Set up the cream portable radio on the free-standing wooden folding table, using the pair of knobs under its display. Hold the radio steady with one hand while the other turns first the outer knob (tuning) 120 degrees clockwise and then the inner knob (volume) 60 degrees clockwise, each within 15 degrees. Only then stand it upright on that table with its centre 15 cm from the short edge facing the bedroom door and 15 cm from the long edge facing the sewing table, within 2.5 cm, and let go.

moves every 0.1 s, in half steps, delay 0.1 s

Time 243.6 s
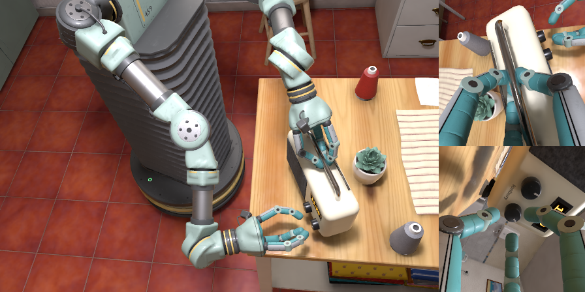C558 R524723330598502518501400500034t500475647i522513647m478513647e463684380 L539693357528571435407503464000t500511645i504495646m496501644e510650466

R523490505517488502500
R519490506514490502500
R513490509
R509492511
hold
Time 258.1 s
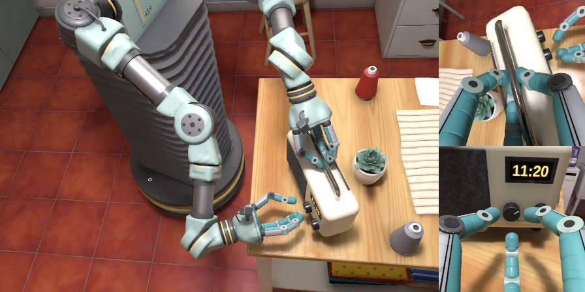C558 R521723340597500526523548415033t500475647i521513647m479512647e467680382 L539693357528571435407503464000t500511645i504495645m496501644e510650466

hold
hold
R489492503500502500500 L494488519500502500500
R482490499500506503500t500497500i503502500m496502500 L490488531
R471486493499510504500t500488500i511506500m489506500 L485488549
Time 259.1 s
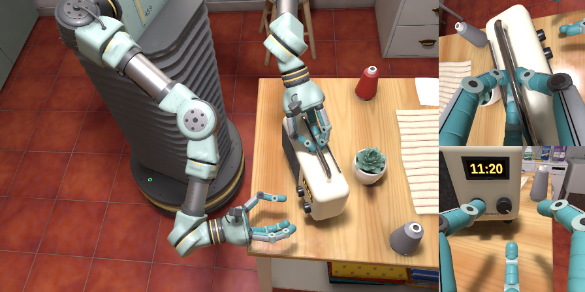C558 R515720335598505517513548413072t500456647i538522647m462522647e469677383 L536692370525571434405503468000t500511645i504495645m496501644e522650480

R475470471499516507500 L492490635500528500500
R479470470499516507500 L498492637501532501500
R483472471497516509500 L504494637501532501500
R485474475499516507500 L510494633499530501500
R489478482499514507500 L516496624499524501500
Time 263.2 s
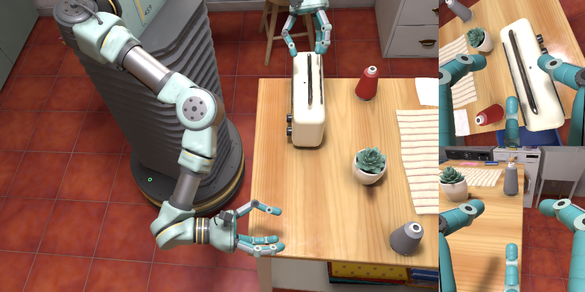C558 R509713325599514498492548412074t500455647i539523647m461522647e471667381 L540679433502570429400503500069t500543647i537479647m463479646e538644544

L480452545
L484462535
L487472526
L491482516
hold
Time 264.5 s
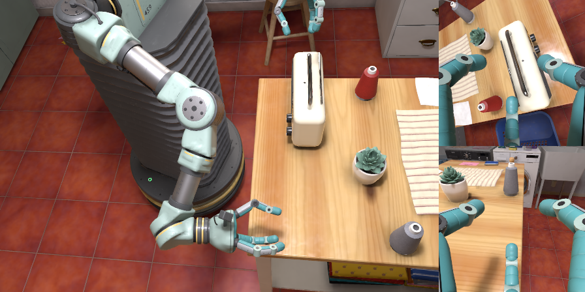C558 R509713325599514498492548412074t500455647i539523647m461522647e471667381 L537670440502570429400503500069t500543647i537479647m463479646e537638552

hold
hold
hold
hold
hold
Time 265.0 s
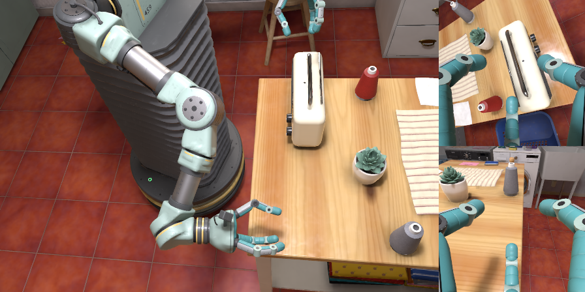C558 R509713325599514498492548412074t500455647i539523647m461522647e471667381 L537670440502570429400503500069t500543647i537479647m463479646e537639552

hold
hold
hold
hold
hold
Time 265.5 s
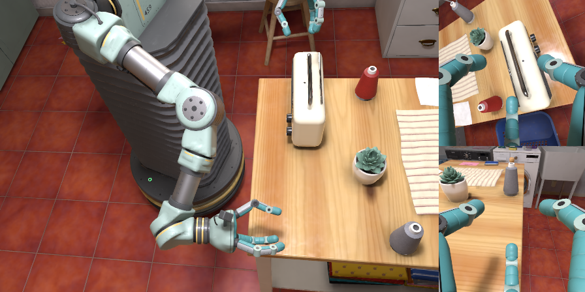C558 R509713325599514498492548412074t500455647i539523647m461522647e471667381 L537670440502570429400503500069t500543647i537479647m463479646e537639552

done
